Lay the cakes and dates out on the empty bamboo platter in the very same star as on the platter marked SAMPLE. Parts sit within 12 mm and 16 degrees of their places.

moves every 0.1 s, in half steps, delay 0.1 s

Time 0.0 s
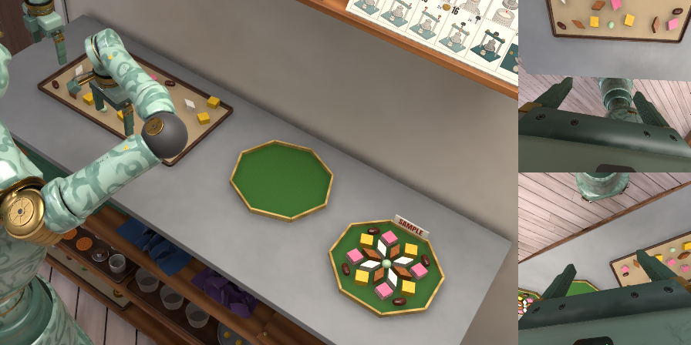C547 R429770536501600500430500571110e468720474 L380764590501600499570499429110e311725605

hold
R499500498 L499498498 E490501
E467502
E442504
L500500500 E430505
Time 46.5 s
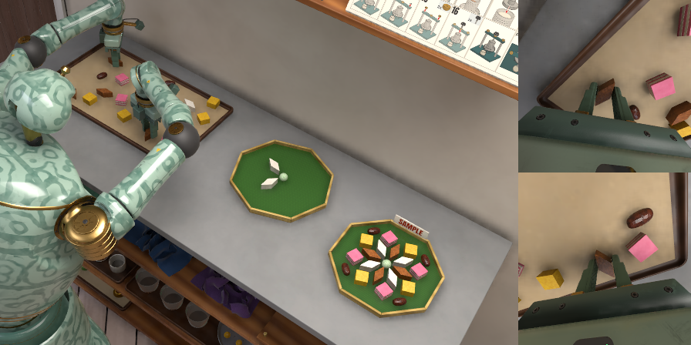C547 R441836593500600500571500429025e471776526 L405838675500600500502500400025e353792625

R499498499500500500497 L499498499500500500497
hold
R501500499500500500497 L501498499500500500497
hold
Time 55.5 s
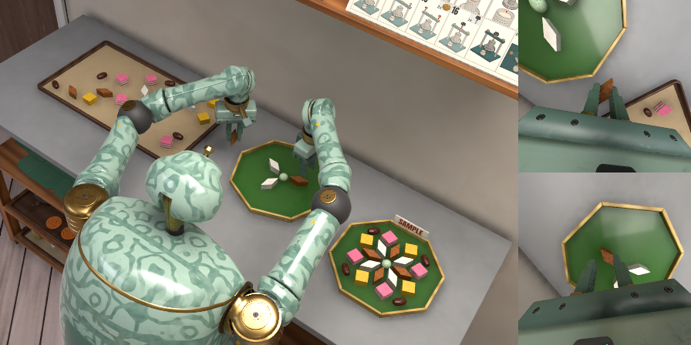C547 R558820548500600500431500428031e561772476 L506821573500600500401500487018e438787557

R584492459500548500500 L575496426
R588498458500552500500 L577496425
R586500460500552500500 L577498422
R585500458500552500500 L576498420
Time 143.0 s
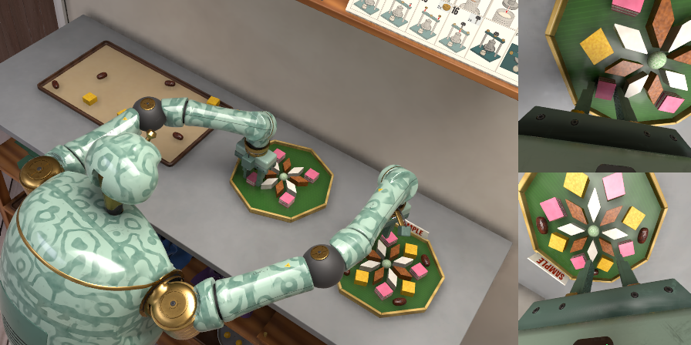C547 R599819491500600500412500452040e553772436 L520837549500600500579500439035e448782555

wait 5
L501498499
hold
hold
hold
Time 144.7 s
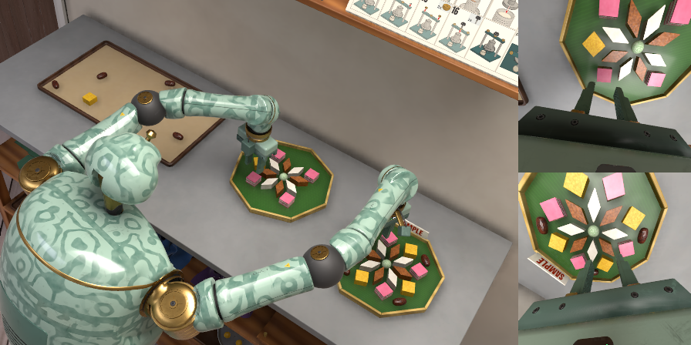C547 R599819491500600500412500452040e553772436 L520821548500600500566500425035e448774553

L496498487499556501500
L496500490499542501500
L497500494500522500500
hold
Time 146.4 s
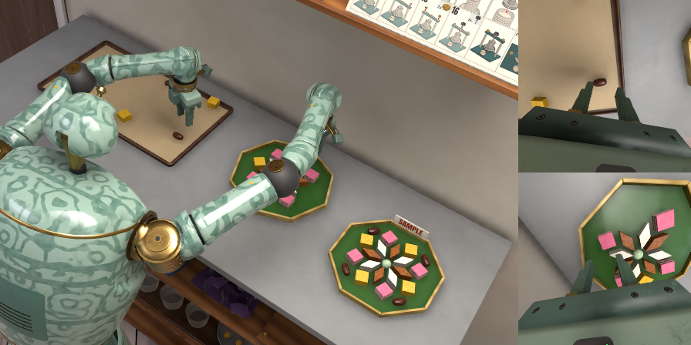C547 R556819569500600500431500427040e532772496 L463821595500600500556500417040e398776579

B511542572
B511540567
B510536561
B509530552
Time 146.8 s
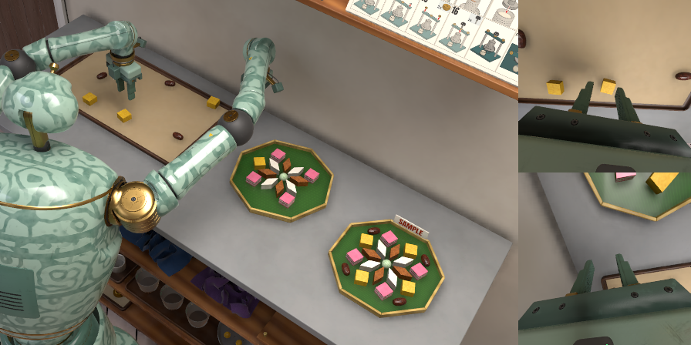C547 R513819612500600500448500415040e505772536 L417821618500600500573500431040e356776589

B507524541
B505517530
B503510517
hold
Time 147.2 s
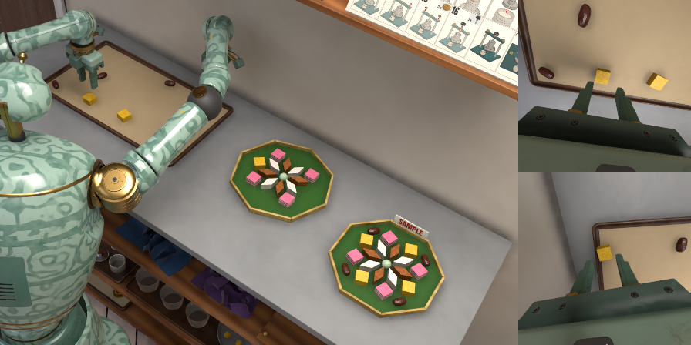C547 R487819630500600500458500409040e485772557 L391821626501600500580500440040e331776590

hold
hold
hold
R500530498 L502530498
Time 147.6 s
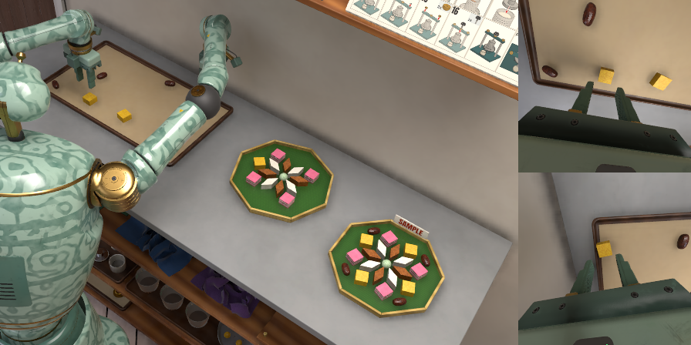C547 R487819631500600500458500409040e483772559 L390821626500600500580500440040e329776590

R504558498 L505560495500502500500
R504558500 L504560498
R502536498 L502536498
R500514496500502500500 L500514498
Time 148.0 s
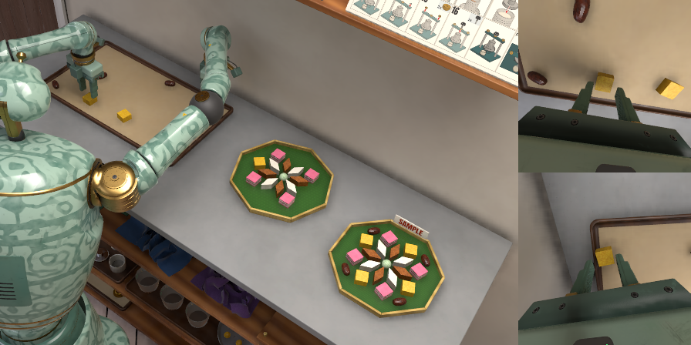C547 R487830631500600500458500409040e485777558 L391831626500600500579500439040e328782591

L500504498
R500498500500500500500
hold
hold
hold
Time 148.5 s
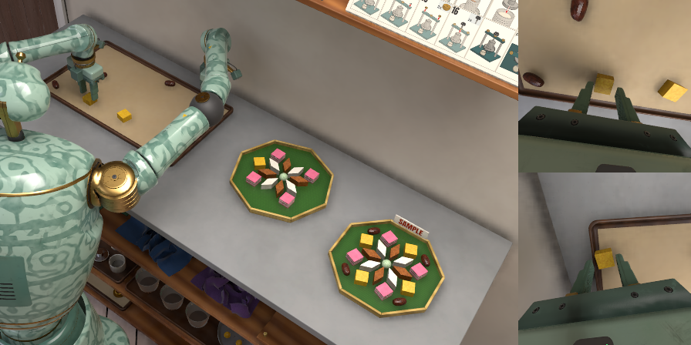C547 R488831631500600500458500409040e485778558 L391832626500600500580500439040e328784591

hold
R498498498 L498498498
R498498500
R498498500 L498498500
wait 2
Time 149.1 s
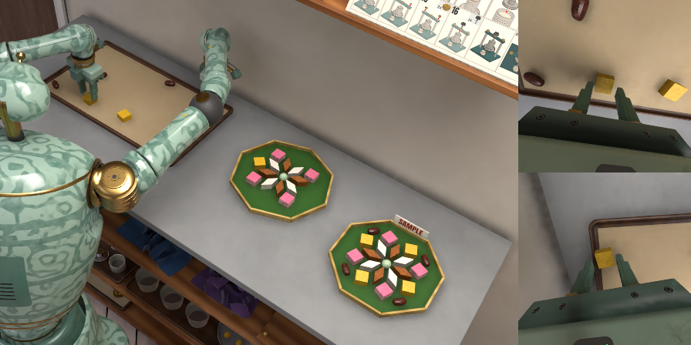C547 R487831631500600500458500409040e485778558 L391832626500600500580500439040e328784591

hold
R498506498 L498512498
R496514499 L496524500
R498518498 L498524500
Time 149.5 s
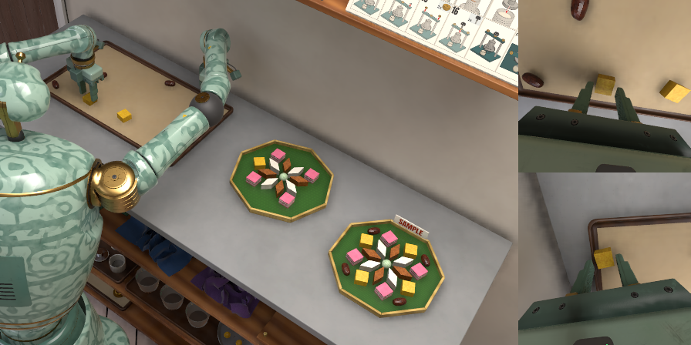C547 R487832631500600500458500409040e485779558 L391835626500600500580500439040e327785592

R500514498 L500516498
R500506498 L500506498
hold
hold
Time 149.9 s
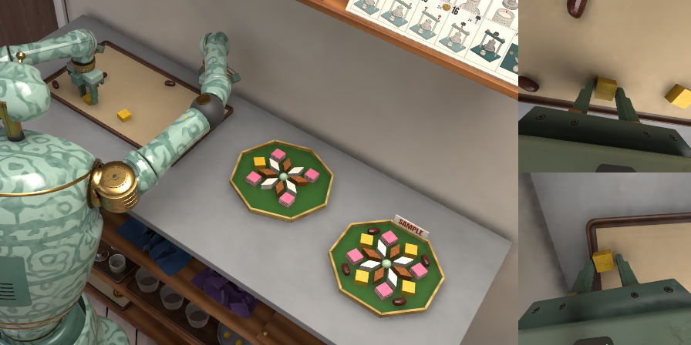C547 R487834631500600500458500409040e486780558 L391837626500600500580500439040e327787592

R500498500500500500497 L500500498500500500497
hold
R500500498500500500497 L500500498500500500497
hold
R500498498502500500497 L500498498500500500497
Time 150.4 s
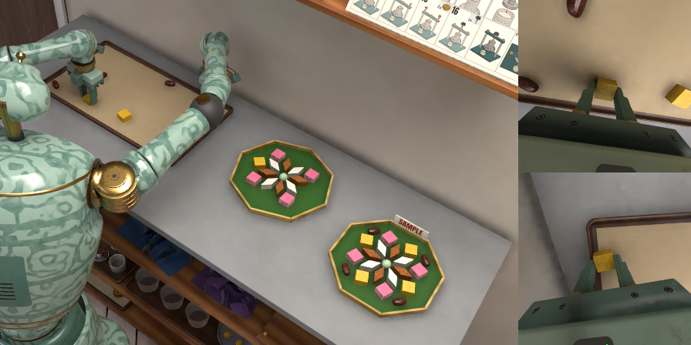C547 R487835631500600500458500409034e486780558 L391838626500600500580500439034e327787592

hold
R500498498500500500497 L500498500500500500497
hold
hold
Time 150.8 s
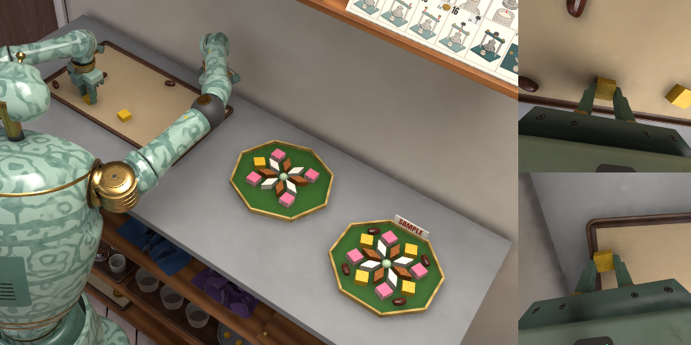C547 R487835631500600500458500409030e486780558 L391837626500600500580500439030e327787592

R500498500500500500497 L500498498500500500497
hold
hold
R500498498500500500497 L498498498500500500497
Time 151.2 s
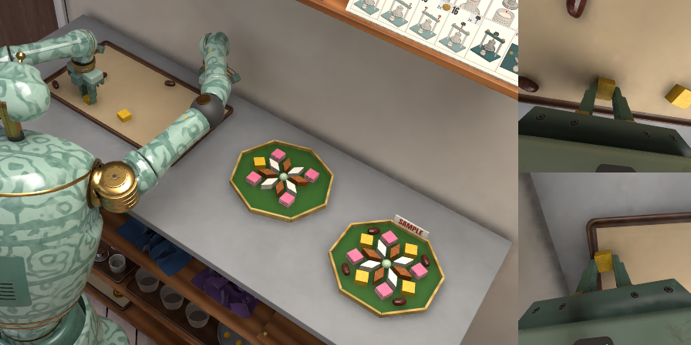C547 R487835631500600500458500409027e486780558 L391837626500600500580500439027e327787592

R500488498 L498488498
R500468498 L500468498
R501446496 L500446498
R507434491500498500500 L500434498
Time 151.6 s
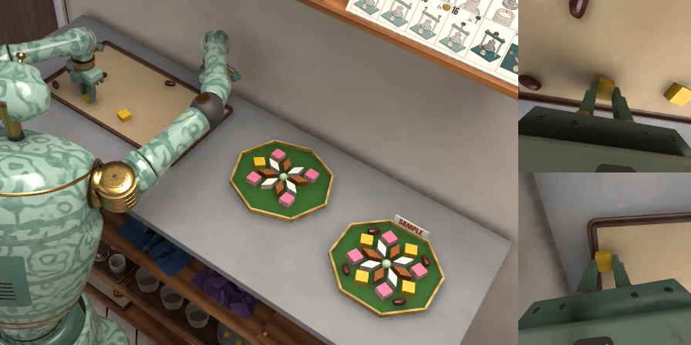C547 R487830631500600500458500409026e485777558 L391833626500600500579500439026e328783591

R523440477500492500500 L498436498500502500500
R549458456500488500500 L498450496500504500500
R572478433500484500500 L498468496500504500500
R585490421500478500500 L495486495500506500500
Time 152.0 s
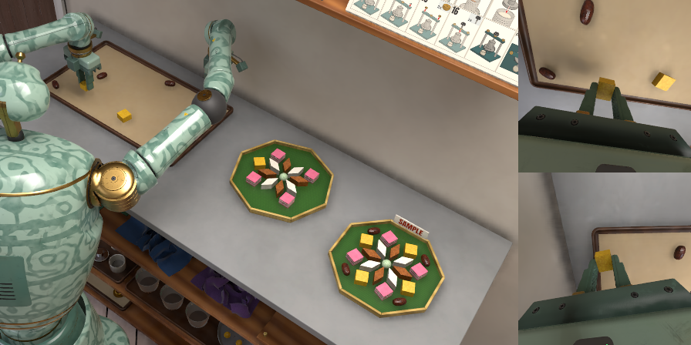C547 R493820626500600500462500407026e489772553 L390822626500600500579500438026e328777590

R592496414500476500500 L493496495500506500500
R594498414498478500500 L493500495500506500500
R594500412498478500500 L493500495500506500500
R594498414500476500500 L494498497500504500500
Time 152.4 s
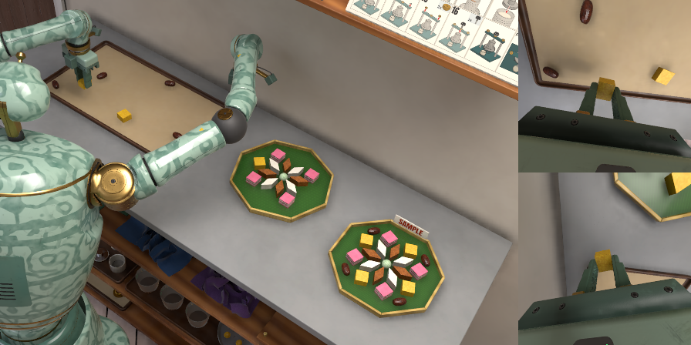C547 R515819606500600500481500402026e504773532 L389820625500600500575500434026e326777591

R594498412500476500500 L493498495500504500500
R594498412498478498500 L493498495500506500500
R594498414498478498500 L493500495500506500500
R596498414498476498500e515520458 L493500495500506500500
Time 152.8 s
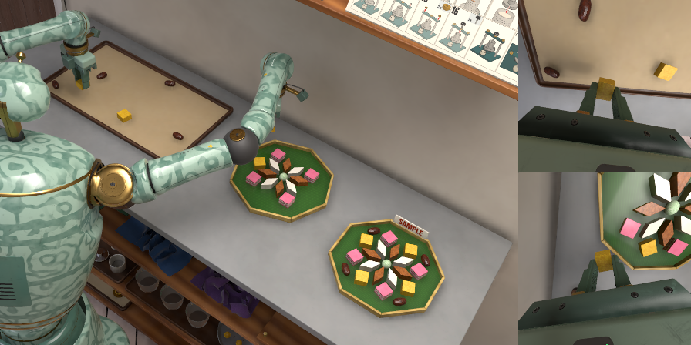C547 R533819589500600501496501400026e508775521 L388820624500600500573500432026e325777591

R587498421498480500500 L495498495500506500500
R569500437500484500500 L496498497
R543498458500490498500 L496498499500502500500
R520496481
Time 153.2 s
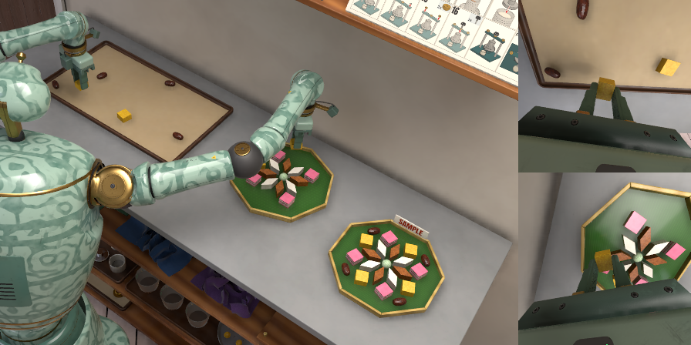C547 R551819573499600501511501401026e511778514 L387820624500600500571500429026e323777591

hold
hold
hold
hold
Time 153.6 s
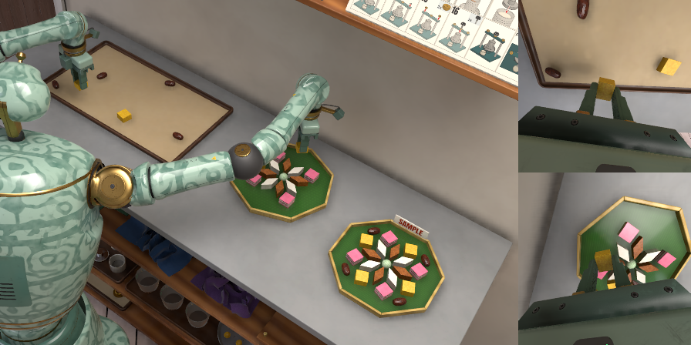C547 R554819571500600500513500401026e511778514 L387820624500600500570500429026e323777591

R498518500
R498540502
R500554500
R500554500
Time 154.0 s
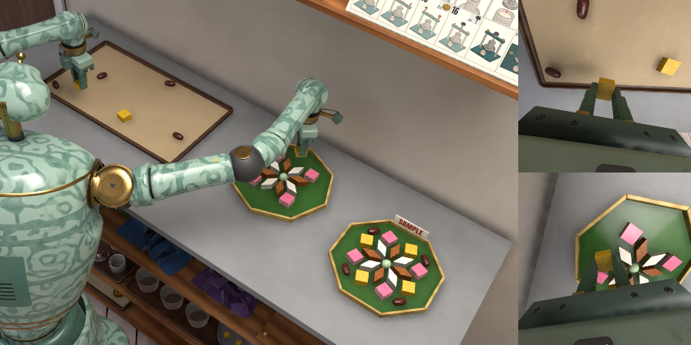C547 R554827571500600500513500401026e511781513 L387820624500600500570500429026e323777591

R500544498500500500500
R500528498
R498514498
R498508498500500500509
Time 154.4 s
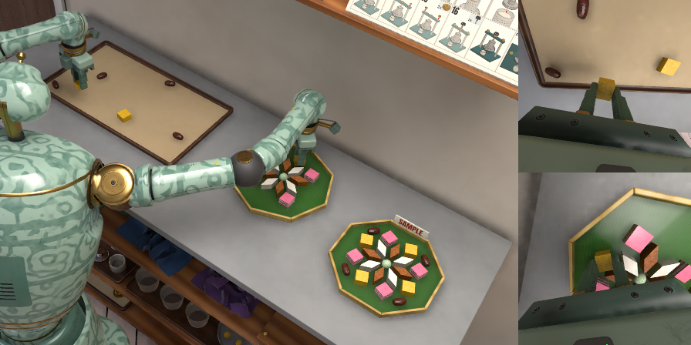C547 R554834571500600500513500401026e512784512 L387820624500600500570500429026e323777591

hold
hold
hold
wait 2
R500478500
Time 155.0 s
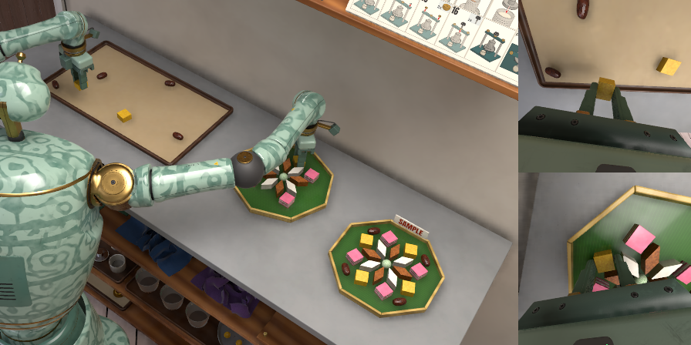C547 R554835571500600500513500401035e512784512 L387820624500600500570500429026e323777591

R500454500
R492438501
R480436504500496500505
R451452514500490500500
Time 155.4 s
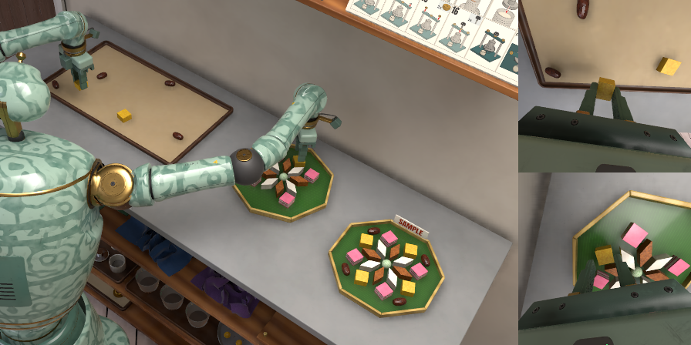C547 R553826571500600500513500401035e511781513 L387820624500600500570500429026e323777591

R420472524500484500500
R397488531500480500500
R381494535500478502500
R375498536498476502500
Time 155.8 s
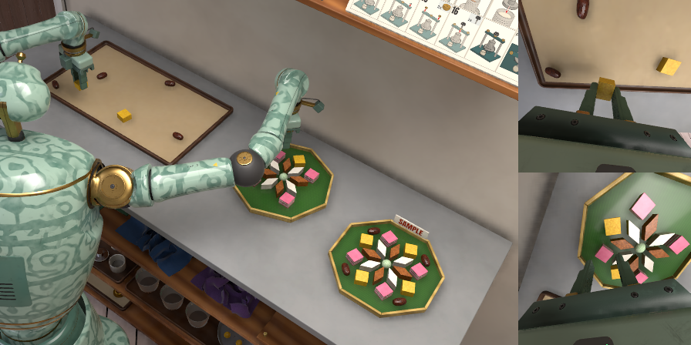C547 R538819576501600500524500403040e512781510 L387820624500600500570500429026e323777591

R373500536498474502500 L500498498
R374500538500474502500
R374500538500476504500
R373500536500476504500
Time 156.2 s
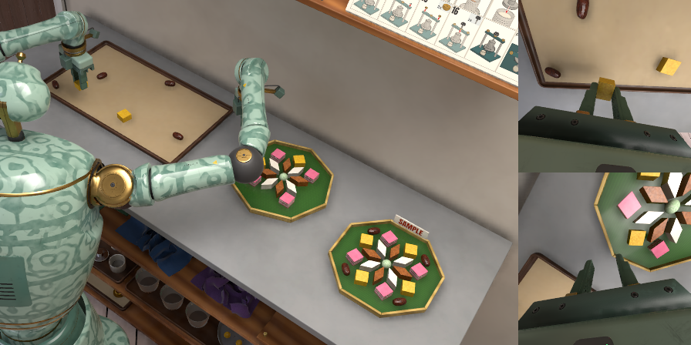C547 R511819584501600500541499409040e511780513 L387820623500600500570500429026e323777591

R373500536500476502500
R372500538500476502500
R374500538500476504500
R371502536500474504500
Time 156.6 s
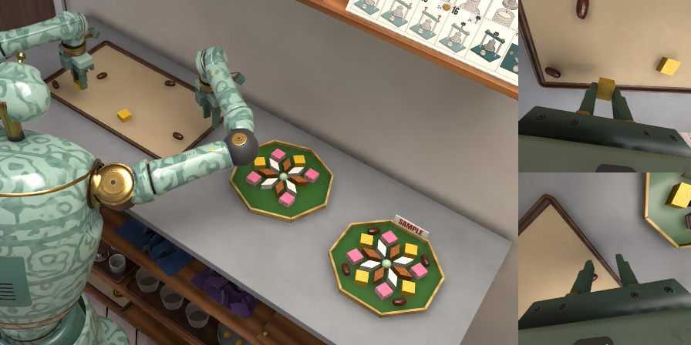C547 R481819593501600500559499419040e506775529 L387820623500600500570500429026e323777591

R371502536500474502500e457478576
R372500538500476502500e448482581
R376500538500476502500e443486578
R397502529500480502500e448494565
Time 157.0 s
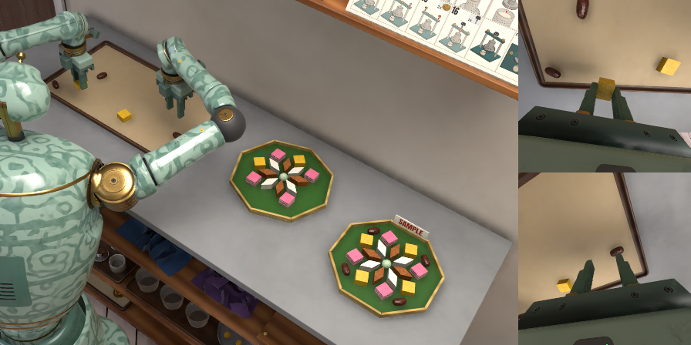C547 R453819602501600499573499431040e495771546 L387820623500600500570500429026e323777591

R424500521500484502500
R457500511
hold
R498500498502500502500
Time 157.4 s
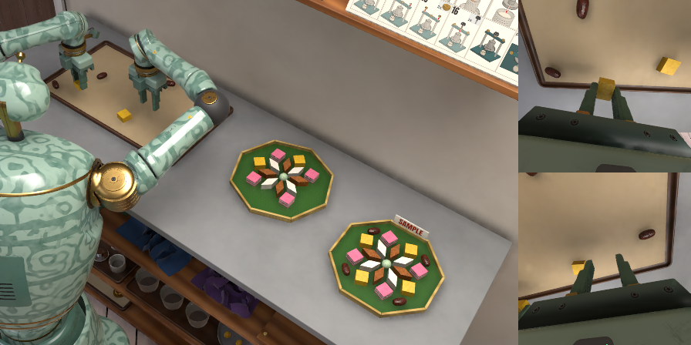C547 R440819605501600499579499439040e489771553 L387820623500600500570500429026e323777591

hold
hold
hold
B499496494
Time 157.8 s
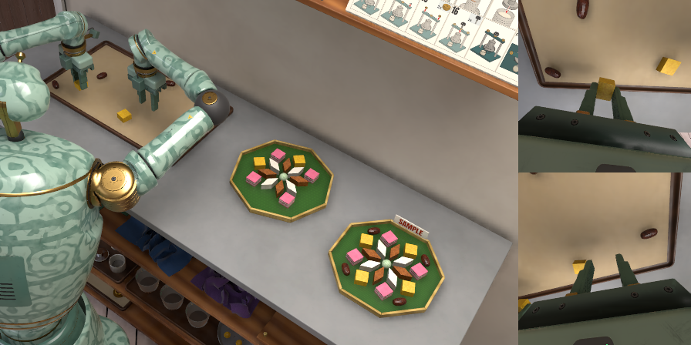C547 R440819605500600500579500439040e489771552 L387820623500600500570500429026e323777591

B496488484
B493479473
B491471462
B488464452
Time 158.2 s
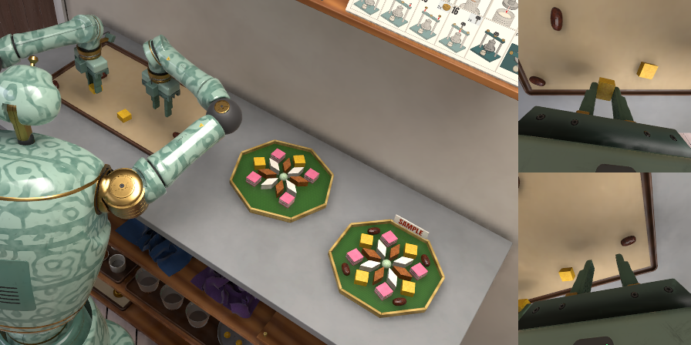C547 R454819598500600500575500434040e497771545 L402820619501600500566499425026e333777591

B485457444
B483452438
B482449433
B481447429
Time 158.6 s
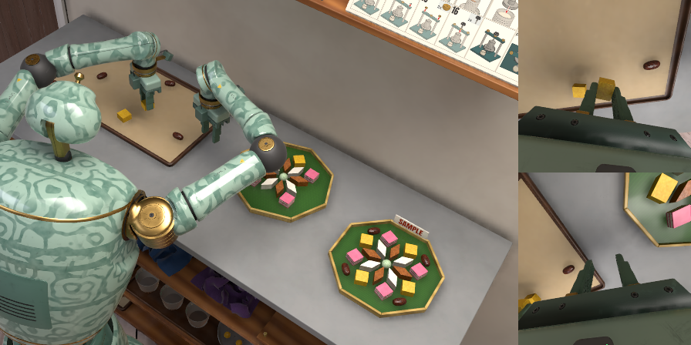C547 R493819572500600500562500422040e525771514 L445820602500600500552500414026e370777586

B481446428
B481448430
B482450434
B484453439
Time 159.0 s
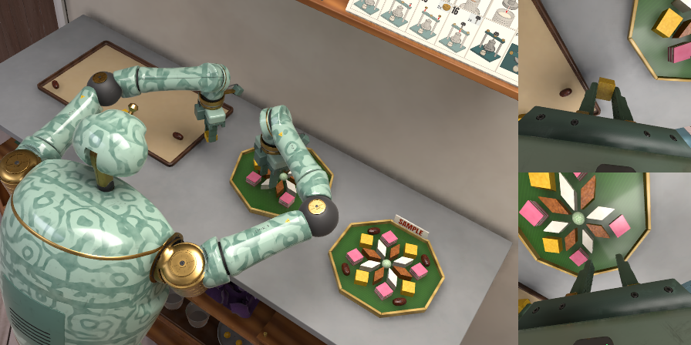C547 R533820532500600500544500410040e552771468 L493821571500600500532500405026e416777572

B486458446
B488466454
B491473464
B494481475
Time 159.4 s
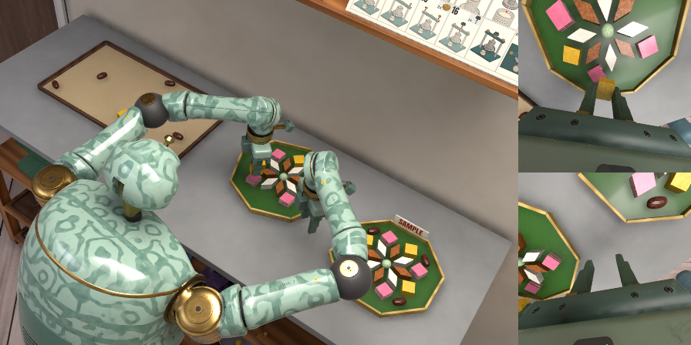C547 R556819497500600500530500405040e566771429 L523820542500600500517500401026e450777554

B497489487
hold
hold
hold
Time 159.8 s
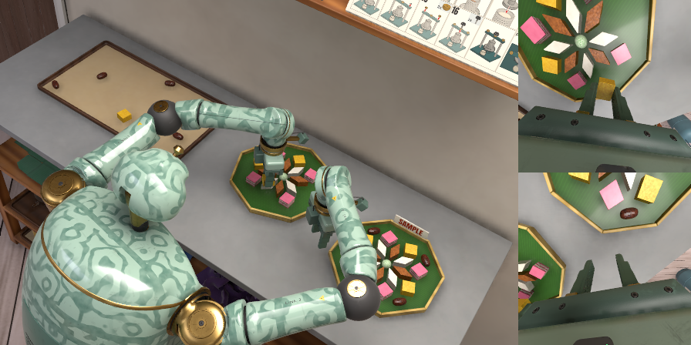C547 R561819489500600500527500404040e569771417 L529820536500600500514500401026e459777547

hold
hold
hold
hold
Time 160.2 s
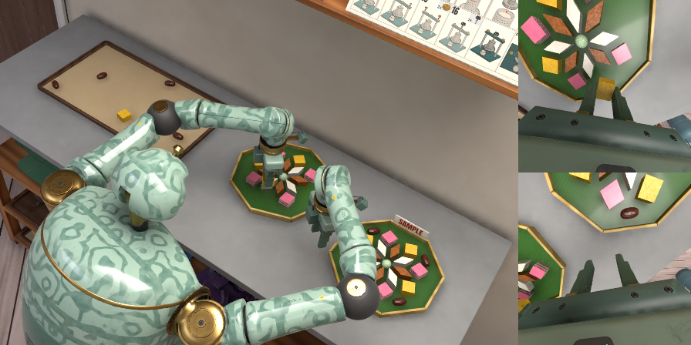C547 R561819489500600500527500404040e569771417 L529820536500600500514500401026e459777548

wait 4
L500498497
hold
hold
hold
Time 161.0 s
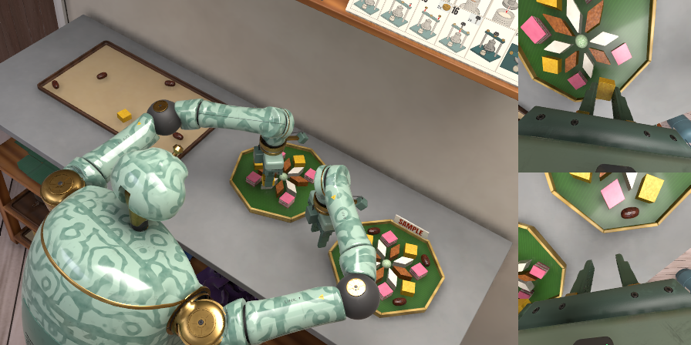C547 R561819490500600500527500404040e569771418 L529820535500600500514500401026e459777547

L494524497
L492550497501502501500
L493562498
L499558499
